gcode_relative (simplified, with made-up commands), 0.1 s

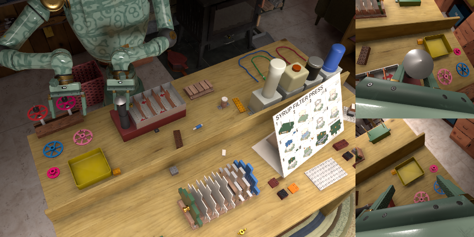R 441 -366 235, 59 -24 -77, -35 -94 2, 110. L 468 -160 187, 60 -32 -73, -46 -89 0, 39. Base. Camera 1328 -373 1185, -54 31 -78, 48 87 1

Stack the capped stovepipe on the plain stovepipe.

T1 G91 G1 X0.0 Y0.0 Z0.0 A0.0 B0.0 C0.0 S110.0
T2 G91 G1 X0.0 Y-0.2 Z-4.1 A0.0 B0.0 C0.0 S33.6
